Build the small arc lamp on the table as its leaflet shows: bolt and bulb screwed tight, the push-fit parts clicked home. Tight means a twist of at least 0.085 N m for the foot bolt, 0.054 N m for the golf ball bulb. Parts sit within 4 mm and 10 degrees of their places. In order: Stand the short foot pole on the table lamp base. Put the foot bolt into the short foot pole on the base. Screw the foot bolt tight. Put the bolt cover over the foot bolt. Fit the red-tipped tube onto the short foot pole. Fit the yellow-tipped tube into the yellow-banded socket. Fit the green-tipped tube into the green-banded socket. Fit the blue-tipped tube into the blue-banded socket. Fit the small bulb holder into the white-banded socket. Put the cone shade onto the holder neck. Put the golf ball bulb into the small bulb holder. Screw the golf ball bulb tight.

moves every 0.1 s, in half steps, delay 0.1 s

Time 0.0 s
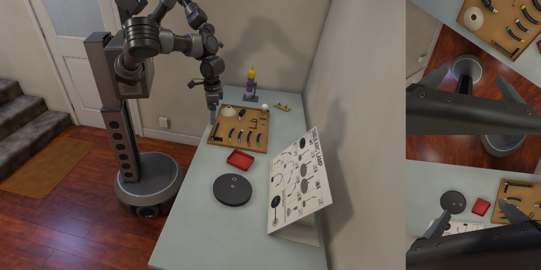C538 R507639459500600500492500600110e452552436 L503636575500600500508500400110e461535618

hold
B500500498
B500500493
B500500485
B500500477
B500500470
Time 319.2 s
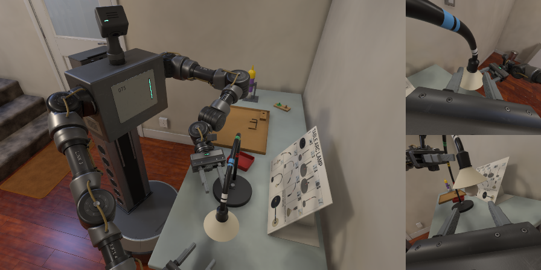C538 R501676330563500578578501437066e424645345 L509643362527527407404505474037e535610476

L491472484493476476500
L492472485493476476500
L490474485493476476500
L489472487494478477500
L490472485495478475500
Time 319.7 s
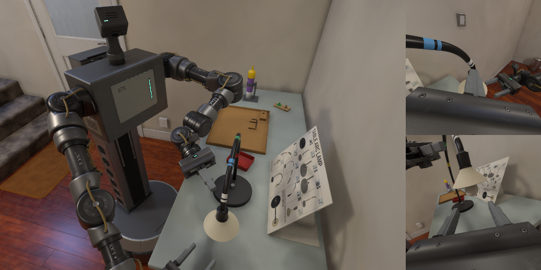C538 R501676330563500578578501437066e424645344 L507637358549514414414523454000e526607464

L496472486494478477500
L507480486494482481500
L520486488497488489500
L527494492498494495500
L528498494
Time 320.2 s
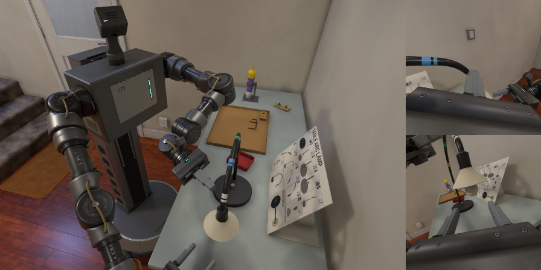C538 R501676330563500578578501437066e424645344 L507631354563501423427534441000e517605455

L522500498
L514500499
L508500498
L508500498
hold
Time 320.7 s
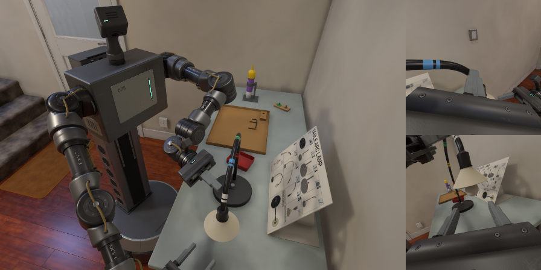C538 R501676330563500578578501437066e424645344 L512631353564500423428534440000e518603455

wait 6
L503500499
hold
hold
L503500499
hold
hold
L500500500
L495500502
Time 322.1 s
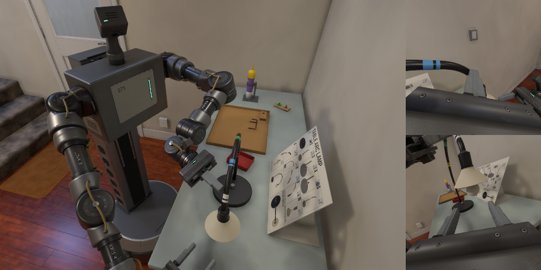C538 R501676330563500578578501437066e424645344 L513631353564500423428534440000e518603456

L487500502
L484500505
hold
L495500502
hold
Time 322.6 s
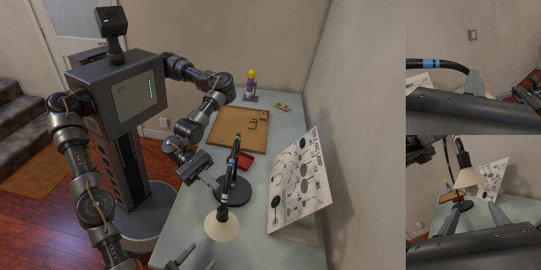C538 R501676330563500578578501437066e424645344 L510631354564500423428534440000e518604455

hold
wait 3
R500506509499502502500
R498514521498504504500
R490518531495506504500e417486451
R489518533495506504500
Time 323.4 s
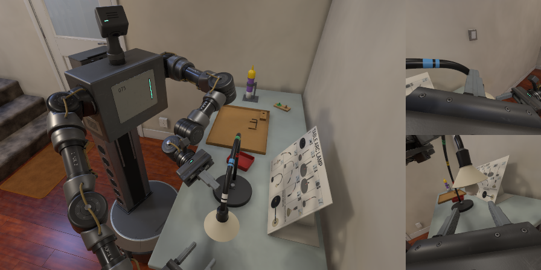C538 R501677331563500577577501437066e417644341 L511631354564500423428534440000e517604455

R491520538495506504500
R490534558495512509500
R485546580492516511500
R477552590491518513500
R477552594490518515484 L497498501
